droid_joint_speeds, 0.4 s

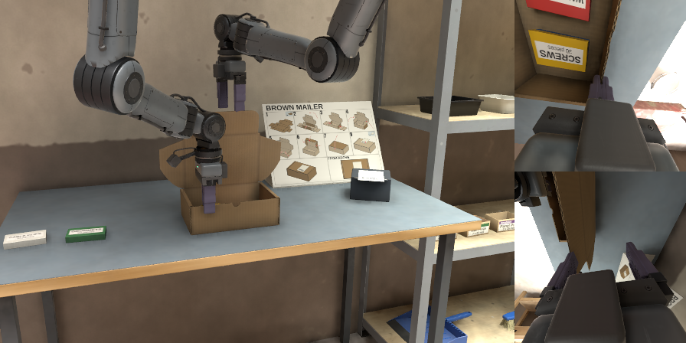R joints 19 -10 -22 85 -4 -108 -74, 497 -31 302, -2 0 -100, 98 21 -2, 92. L joints 1 11 -37 81 -33 -73 -21, 318 77 70, 0 1 -100, -100 1 0, 3. Torso joints 697. Base. Camera -779 305 467, 92 -30 -26, -31 -95 0

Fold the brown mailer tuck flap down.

[-0.21, 0.12, -0.11, -0.06, 0.14, 0.29, 0.32, 0.03, 0.00, 0.00, 0.00, 0.00, 0.00, 0.00, 0.00, 1.00, 0.000, 0.000, 0.000, 0.000]
